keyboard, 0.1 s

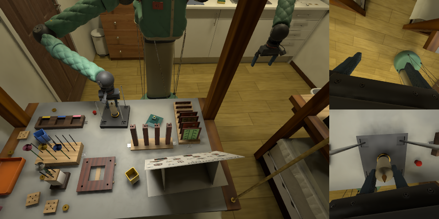R -292 809 678, -3 100 1, -98 -3 -20, 39. L 649 654 926, 0 100 0, -99 0 -13, 110. Base. Camera 937, 3 78 63, 100 -3 0

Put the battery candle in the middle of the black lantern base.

R> f4 x18
